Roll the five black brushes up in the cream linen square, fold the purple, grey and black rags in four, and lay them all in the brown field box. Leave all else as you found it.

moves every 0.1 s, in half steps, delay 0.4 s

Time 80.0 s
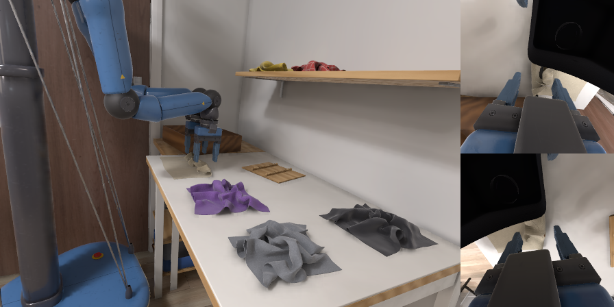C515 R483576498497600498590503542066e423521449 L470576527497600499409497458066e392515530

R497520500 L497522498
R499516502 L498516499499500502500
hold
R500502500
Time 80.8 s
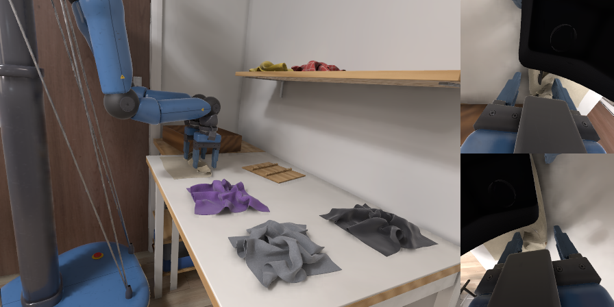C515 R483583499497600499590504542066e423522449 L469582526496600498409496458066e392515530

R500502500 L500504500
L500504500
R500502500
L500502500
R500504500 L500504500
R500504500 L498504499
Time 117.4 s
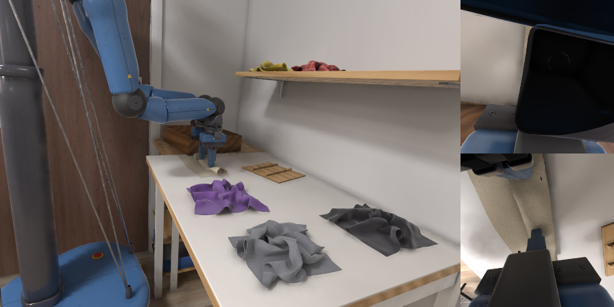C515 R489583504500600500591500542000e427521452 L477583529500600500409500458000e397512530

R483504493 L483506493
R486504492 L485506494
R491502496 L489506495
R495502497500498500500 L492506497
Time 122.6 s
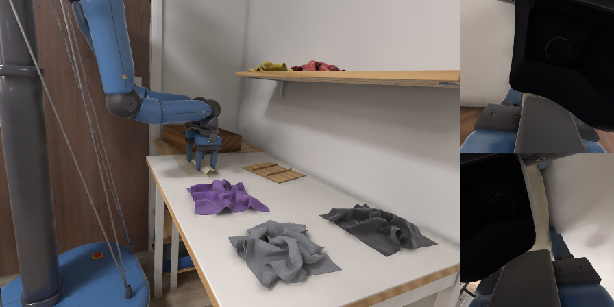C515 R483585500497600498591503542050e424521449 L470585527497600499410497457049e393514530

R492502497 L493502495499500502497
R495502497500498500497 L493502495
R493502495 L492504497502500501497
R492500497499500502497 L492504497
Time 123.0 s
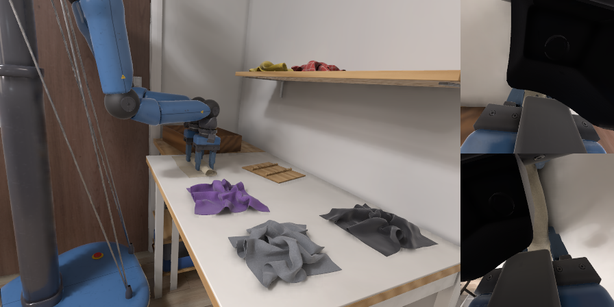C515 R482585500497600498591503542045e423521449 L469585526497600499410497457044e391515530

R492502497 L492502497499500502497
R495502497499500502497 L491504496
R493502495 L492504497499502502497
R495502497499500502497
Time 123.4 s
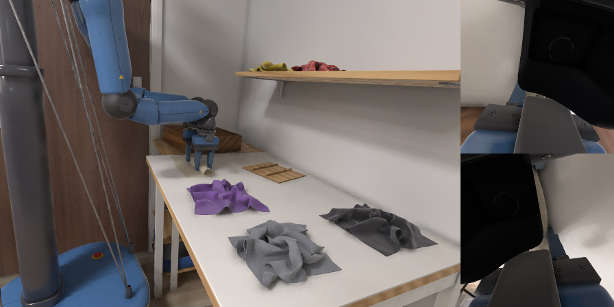C515 R481585499498600499591503542040e422522448 L468585526497600499410497457039e390515530

L495504497499500502497
R498502499500500500497
hold
hold
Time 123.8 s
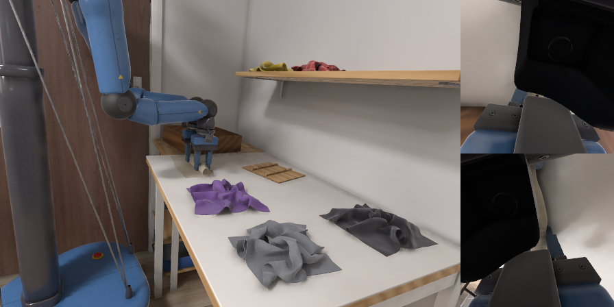C515 R480585499497600498591503542035e421522447 L467585525497600499410497457034e389516530

R498502499499500502497
L498504499500500503497
R500502500500500500497 L497504500500500503497
L497504500500500500497
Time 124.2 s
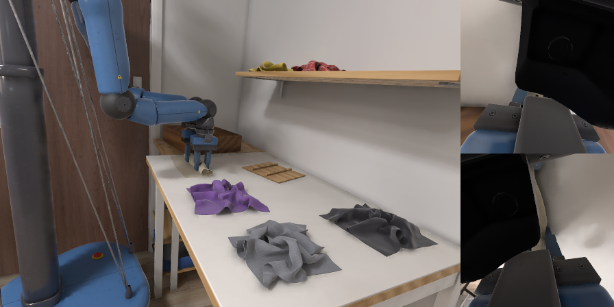C515 R480585499497600498591503542031e421522447 L467585525497600499410497457033e389516530

R500502500499500502497
L498504499499500502497
R500502500500500500497
L500504500500502500497
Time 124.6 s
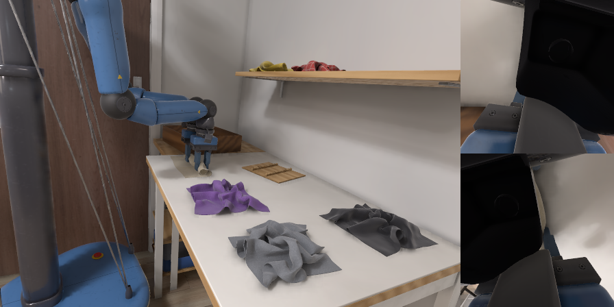C515 R480585499497600498591503542026e421522447 L467585525497600499410497457030e390515529

R500502500500500500497
L498504499500500500497
hold
L500504500499500502497
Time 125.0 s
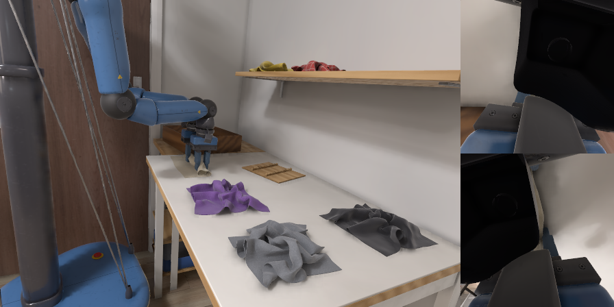C515 R479585499497600498591504542023e421522447 L466585525497600499410497457026e389516530

hold
hold
hold
hold
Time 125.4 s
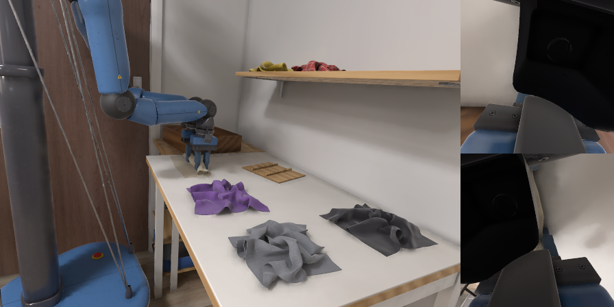C515 R479585499497600498591504542023e421522447 L466585525497600499410497457024e389516530

hold
L500502500501502498497
R503500500502500497500 L502502501502502497500
R504498501504498491500 L502500501505500493500
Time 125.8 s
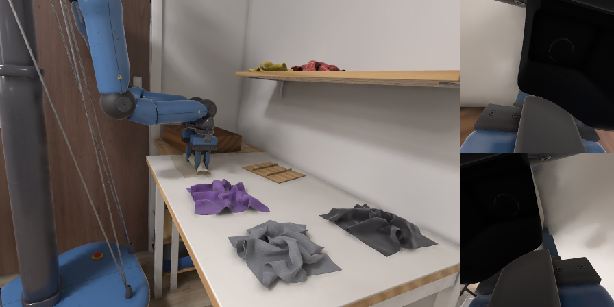C515 R479585499497600498591504542023e421522447 L466585525497600498410496457024e389516530

R506494502506498485500 L503496502508500486500
R508492503509500480500 L507494505511502478500
R508492503513500475500 L507492505513502475497
R508492503512498472500 L507492505512502472497
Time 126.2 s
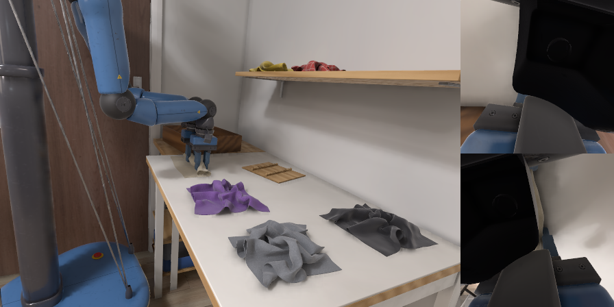C515 R479585499497600498591503542023e421522447 L466585525498600499410497457024e389516529

R508492503512498472500 L508492503512502472500
R508492503514500473500 L508492503514502473497
R508492503514500473497 L508492503514500473497
R508494503514500470500 L508494503514500470497
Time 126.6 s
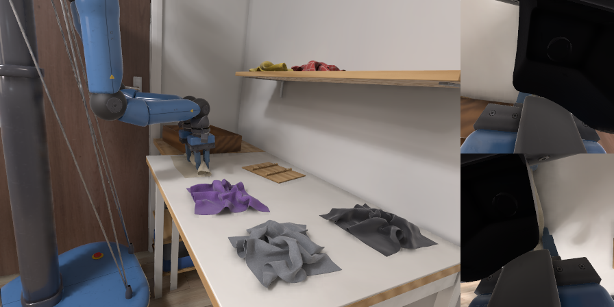C515 R481584499512599506590487542023e415522442 L468584526512599506410513458022e381518529

R505494503514500470497 L508494503514500470500
R505494503514500470497 L507494505514500470497
R506494502515500469500 L507494505515502469500
R506496502515500469497 L505494503515502469497
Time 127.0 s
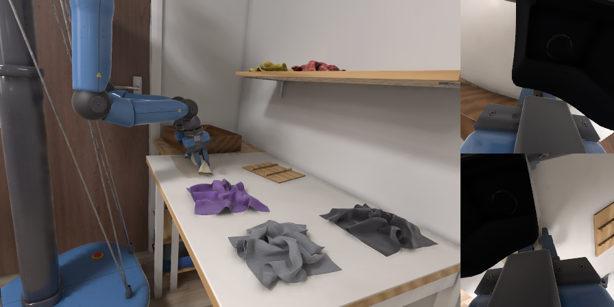C515 R482582500532594515585465540020e407522434 L469583527532593516415536461018e372521529

R506496502514500470500 L505496503514500470500
R506494502514500470497 L505496503514500470500
R504494501512500472500 L503496502514500473500
R504496501511500474497 L503496502513500475497
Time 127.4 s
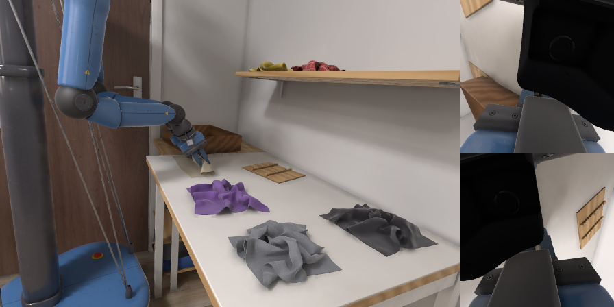C515 R484581501552582525574442535016e401520426 L471581527552581525426558466017e363522529

R504496501512500472500 L503496502512500472500
R504496501514500473500 L503496502514500473500
R503496502513500475500 L503496502513500475497
R503496502511500478500 L503496502511500478500
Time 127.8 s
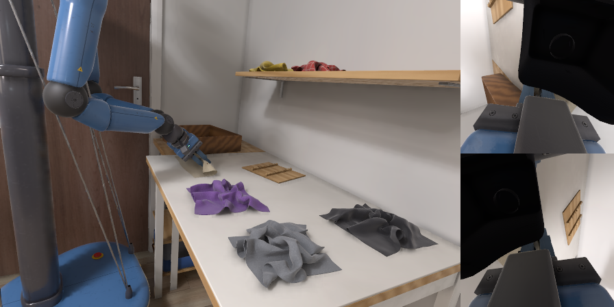C515 R485580501569565532559424528015e399519421 L472580528569565533441576473017e357522530

R503496502507500483500 L502498501507500483497
R503498500506500487497 L503498500505500489500
R502498501 L501498498503502495500
hold
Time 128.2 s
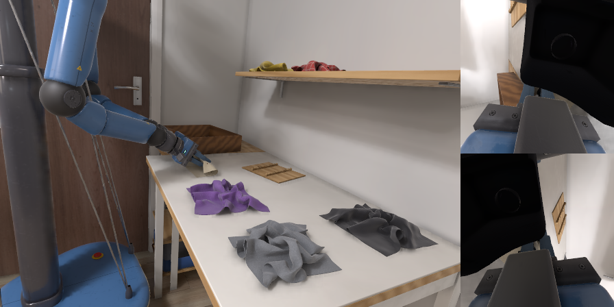C515 R486580501579549537545413521014e399518418 L473580528579549538456587480016e356522531

L500500500
hold
hold
hold
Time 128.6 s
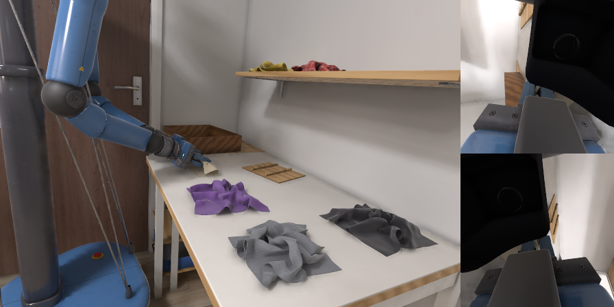C515 R486579501583538540534407516014e400518418 L473579528584538540466593485015e357522530

R505498503 L506498502
R513498506 L511498505
R520496509 L519498508
R525496510 L525498510
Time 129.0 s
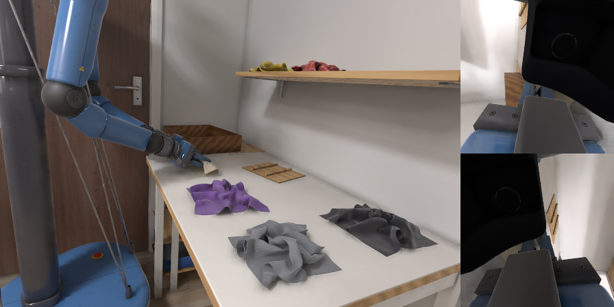C515 R486579502584538540534407516014e400518419 L473579529584537540466593485015e357522530

R524498512 L524498512
R522498511498502499513 L522498511
R514498508 L513498506
R506498502500500500500 L506498502
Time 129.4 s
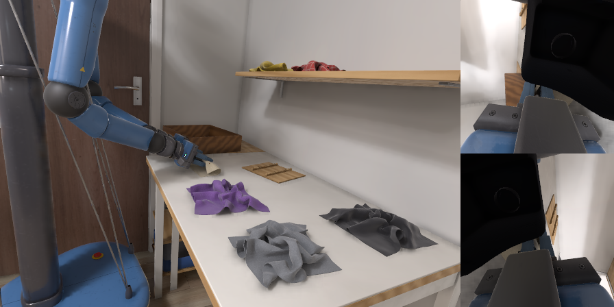C515 R489579503584538540534407516014e400519421 L476579530584537540466593485015e358522530

hold
R500498500
L498500499500500500497
hold
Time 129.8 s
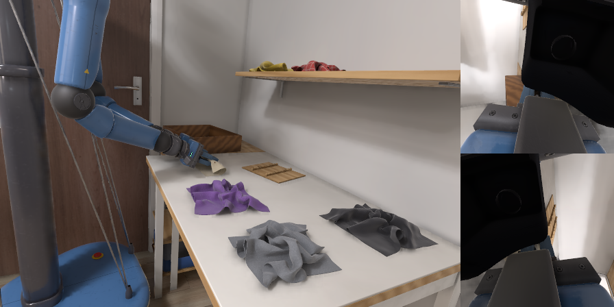C515 R493578505584538539534407516014e402520424 L480579532584537540466593485015e362522529

hold
hold
R501500496
R503500492500502500500
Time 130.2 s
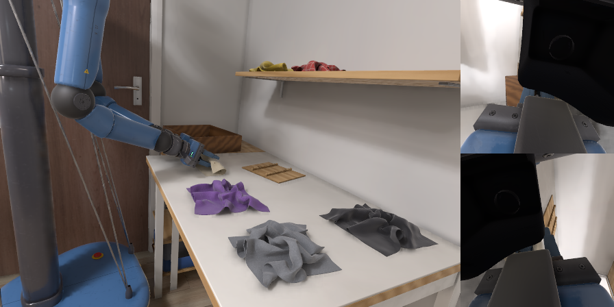C515 R493578505584538539534407516027e402520424 L481578532584538539466593485015e362522529

R506500485
R508498481499504502500
R511498478499504502500
R511500474499506502500
R512500472499506502500
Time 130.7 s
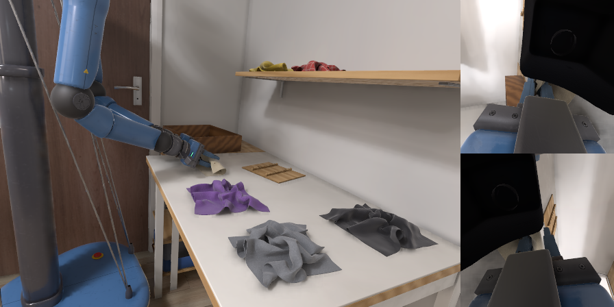C515 R494578504584538539534407516027e402520424 L481579532584538539466593485015e362522529

R512498472499506502500
R511498474499506502500
R513500475498504503500
R514500473499504504500
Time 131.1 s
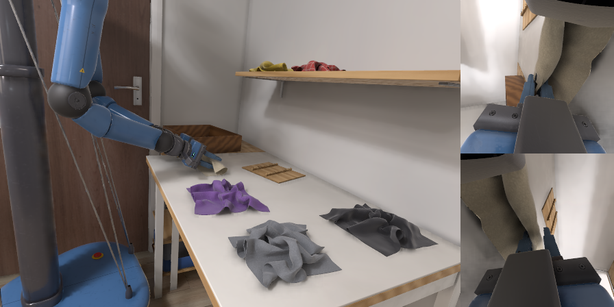C515 R496578499585539536536408516027e399520424 L481579532584538539466593485015e362522529

R514498470499506504500
R513498468499506504500
R513500468498506503500
R512500472497506505500
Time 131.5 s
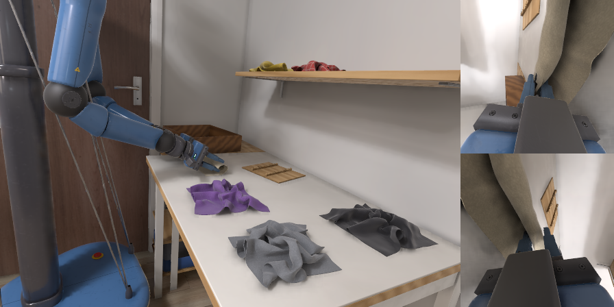C515 R499578493585541532538409515027e397519425 L481579532584538539466593485015e362522529

R510498475498506506503
R507496483497506508500
R503496490496504509500
R501488498495502514500
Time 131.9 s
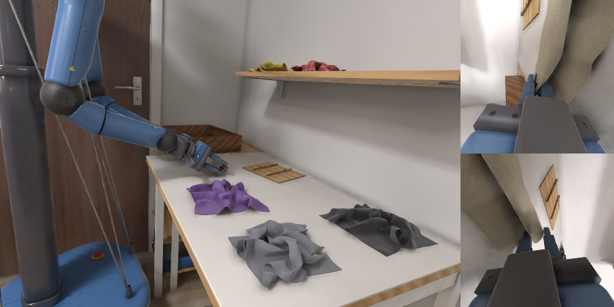C515 R502578487585544529541410514027e394519426 L481579532584538539466593485015e362522529

R498480499493498520500
R499474502493496524500
R499472502493496527500
R498476503492496529500
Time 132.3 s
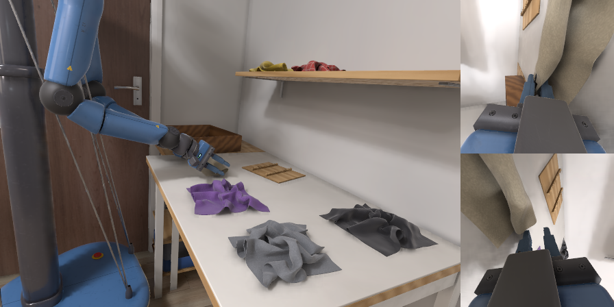C515 R504578483583549524547413515028e393519427 L481579532584538539466593485015e362522529

R496482502490494527504
R498488503490494527500
R498496503490496527500
R497500508488496528500
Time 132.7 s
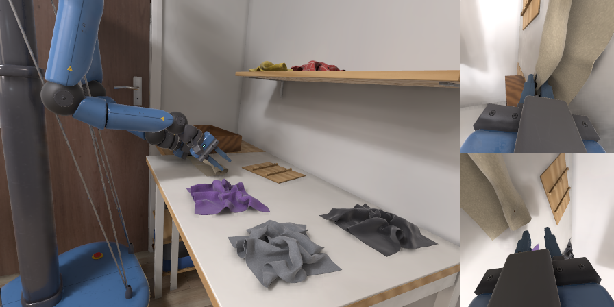C515 R503572483573564523561423520030e394519428 L481579532584538539466593485015e362522529

R497498510485496531500
R496498512486496534500
R495500514487494535500
R494500515486494534500
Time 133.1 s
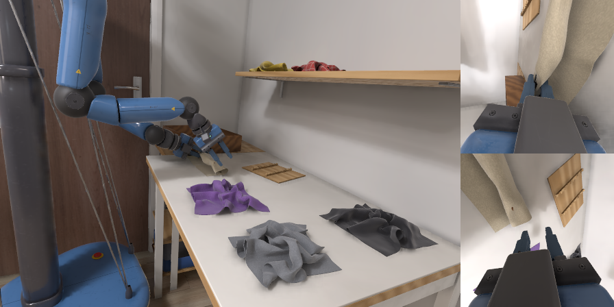C515 R503570483557580520575440527034e399521433 L481579532584538539466593485015e362522529

R494498515487496532500
R495498514488496531500
R495498514488496528500
R495498514490496525500
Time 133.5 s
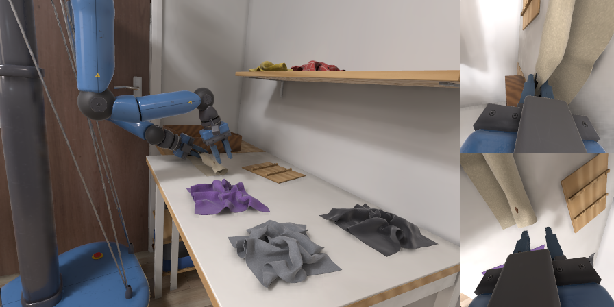C515 R502570486535593513586463536034e412522440 L481579532584538539466593485015e362522529

R496498509493498520500
R497498505495498514500
R498498503497500508500
R499498502498500503500
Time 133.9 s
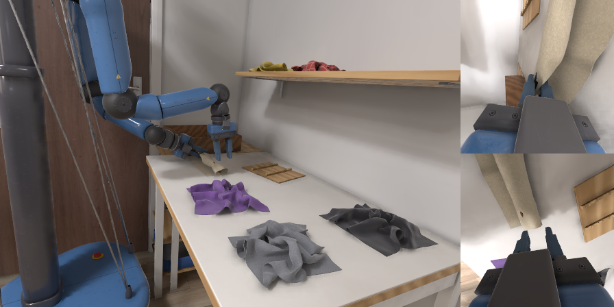C515 R501570489512599504590487541034e425521447 L481579532584538539466593485015e362522529

hold
hold
hold
R505506503502500501497
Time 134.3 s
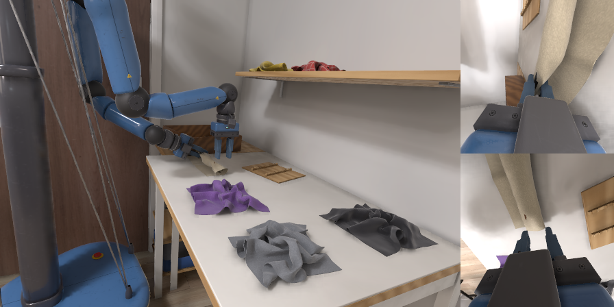C515 R500569491501600500590499543034e431520451 L481579532584538539466593485015e362522529

R510514507
R511520508
R511524505
R508524503500502500500
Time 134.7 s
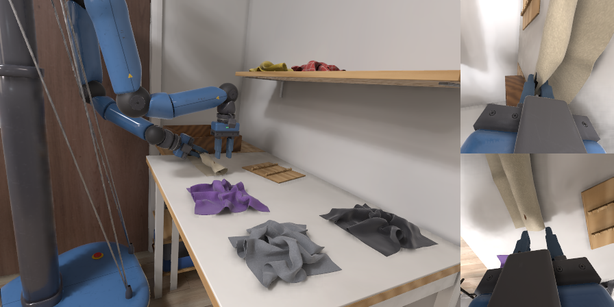C515 R500569491501600499590500543034e431520451 L481579532584538539466593485015e362522529

R502524501
R498524499500500500500
R498522499
R500518500
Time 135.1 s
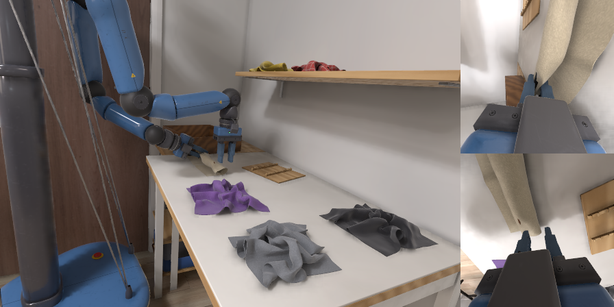C515 R502574493500600500590500543031e433520452 L481579532584538539466593485015e362522529

R500512500
hold
R500500500
hold
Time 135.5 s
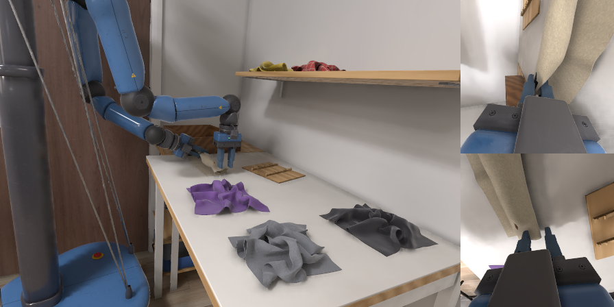C515 R503579493500600500591500542031e434519452 L481579532584538539466593485015e362522529

hold
R500500500500500500469
hold
hold
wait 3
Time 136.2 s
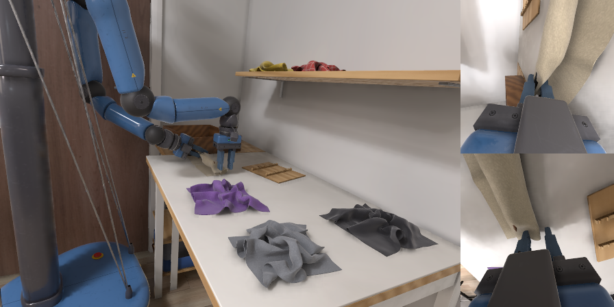C515 R503581493500600500591500542031e434519452 L481579532584538539466593485015e362522529

hold
hold
hold
hold
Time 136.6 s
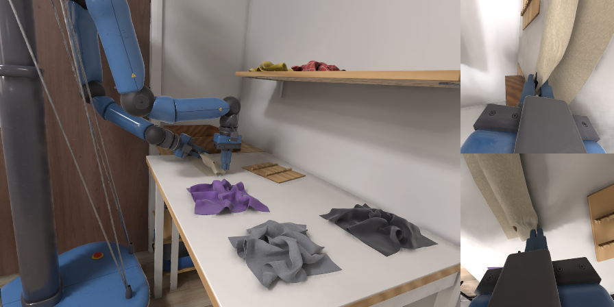C515 R503580493500600500591500542002e434519452 L481579532584538539466593485015e362522529

hold
hold
hold
L500498500500500500512
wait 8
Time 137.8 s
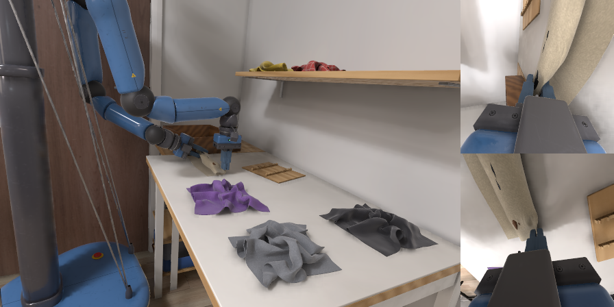C515 R503580493500600500591500542002e434519452 L481578532584538539466593485026e362522529

L499500502
L498500503
L497500508
L494498513
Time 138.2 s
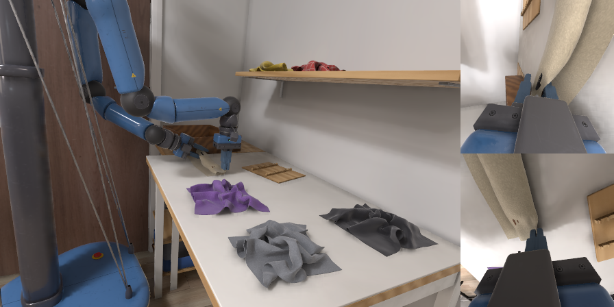C515 R503580493500600500591500542002e434519452 L481578532584538539466593485027e362522529

L490498517
L489500519499500502500
L489500519
L489498519
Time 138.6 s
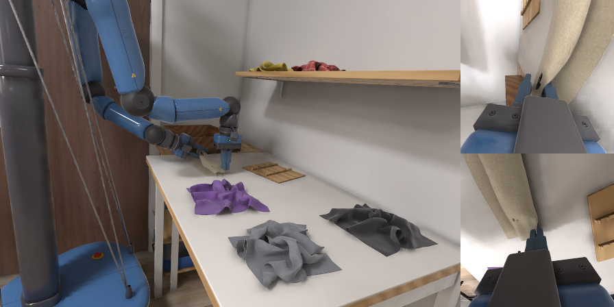C515 R503580493500600500591500542002e434519452 L480579533584538539466593485027e362522529

L489500519
L489498519499500502500
L485498521
L483500520
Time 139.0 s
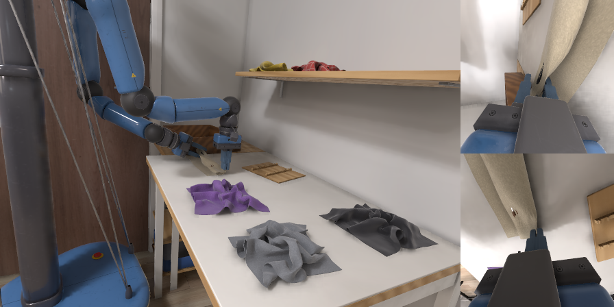C515 R503580493500600500591500542002e434519452 L478578537584538539465592484027e358522530

L485500518
L489500512499498502500
L491498506
L490496497498500503500
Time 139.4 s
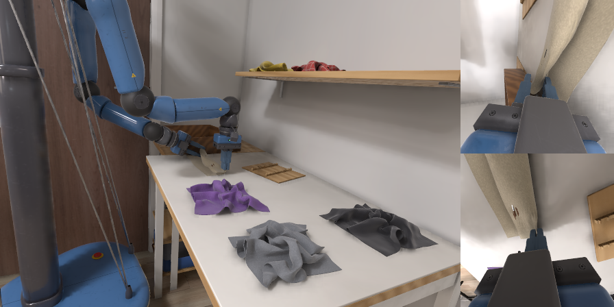C515 R503580493500600500591500542002e434519452 L475578541583539539464592484027e355522531

L484494491498500506500
L479490488497500508500
L476488485496500509500
L479486488495500511500
